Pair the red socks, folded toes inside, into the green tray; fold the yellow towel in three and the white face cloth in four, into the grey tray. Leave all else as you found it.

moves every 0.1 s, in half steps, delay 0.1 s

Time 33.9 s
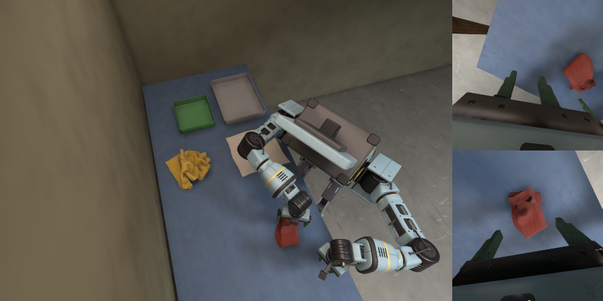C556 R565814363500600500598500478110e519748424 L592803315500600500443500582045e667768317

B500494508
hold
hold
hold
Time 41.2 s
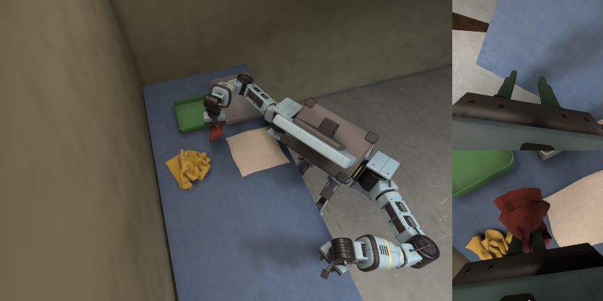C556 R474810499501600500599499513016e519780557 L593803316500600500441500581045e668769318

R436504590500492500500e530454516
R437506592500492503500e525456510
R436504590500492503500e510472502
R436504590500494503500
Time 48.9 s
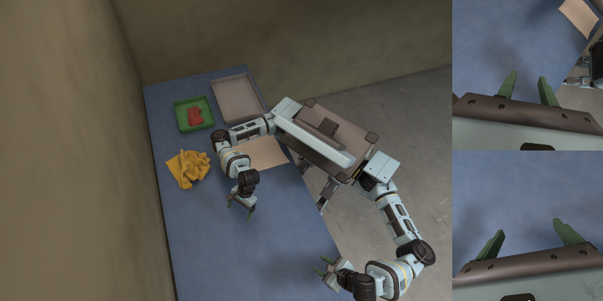C556 R507808368480591464421507561100e486783456 L582793315459574553570488571045e670779318

R542496397498468507500 L489492499506532519500
R539494400498468507500 L490492501505530517500
R534496413498472507500 L492492500503526516500
R528496429498476507500 L494494500502522514500
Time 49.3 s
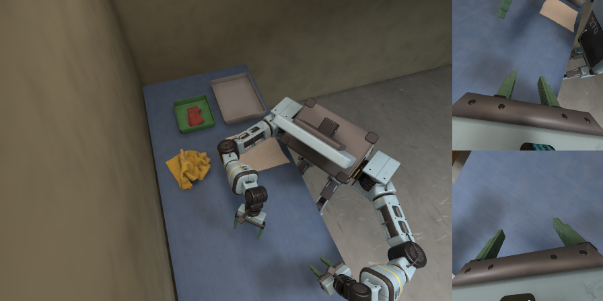C556 R515807346484590460408502540100e495780438 L579791315463567565585496552045e663781317

R515498460
R504498486
R497500500499500499500 L499500501500500500500
hold
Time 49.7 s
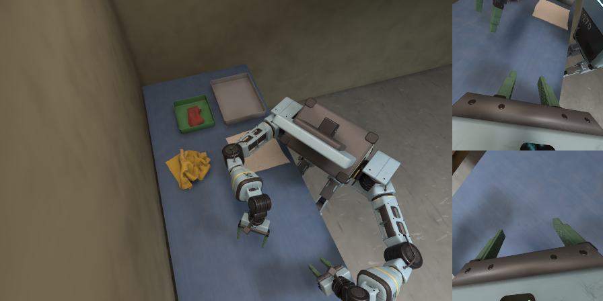C556 R518807339486590459405500533100e501779431 L579791315465564568589500546045e659782317

hold
hold
B500499494
B499497485
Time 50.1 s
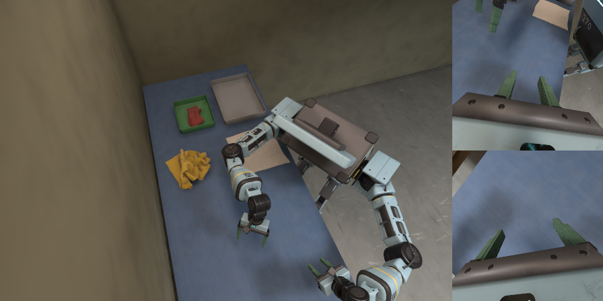C556 R518807339486590459406500533100e500779432 L578791315465564568589500545045e658782317

R499500501 B499495473
B499492463
B498490453
B497488445
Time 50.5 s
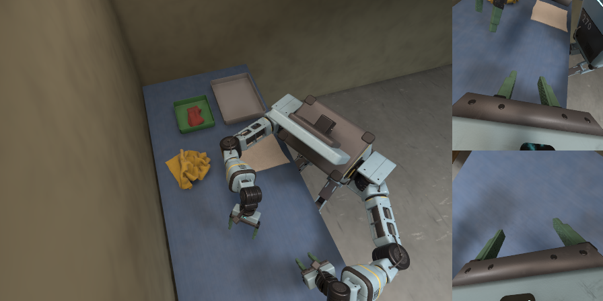C556 R504807354482590460410500543100e496779448 L561791323472564572593500536045e642782316

B497487436
B497485430
B497484425
L500500500 B496484422
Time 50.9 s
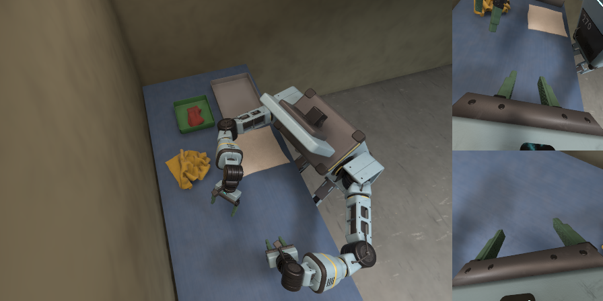C556 R482807386474590465420500560100e493779479 L532791344488564576599500516045e609782321

B496484420
B496483420
B496483422
B496484424
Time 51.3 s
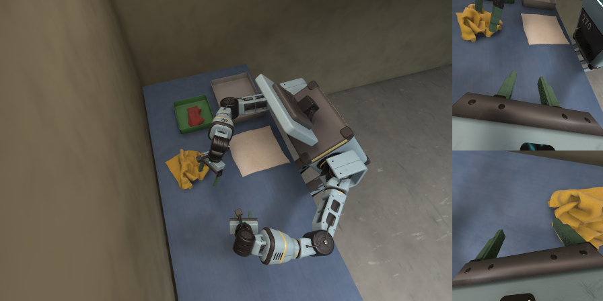C556 R465807428466590472437500577100e498779516 L504791375506564577600500492045e573782334

B497485428
B497487435
B497488442
B498490450
